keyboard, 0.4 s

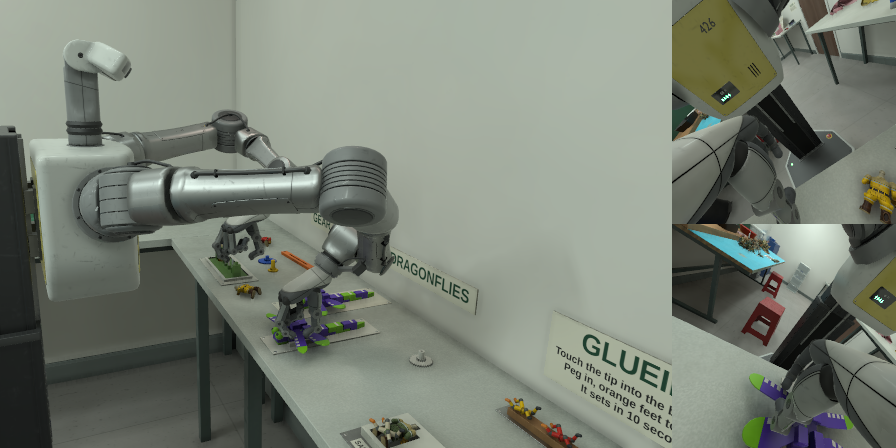R -57 506 1028, 1 100 -6, -95 -1 -30, 6, tips 17 36 123, 18 66 124, 7 49 68, -11 46 60. L -220 412 1236, 0 100 0, 88 0 48, 29, tips 15 -19 122, 17 -82 123, 6 -47 80, -11 -43 72. Base. Camera 545, 1 25 97, 100 -4 0

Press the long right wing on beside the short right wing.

R> r2 s1 k5 q1 l1 x6
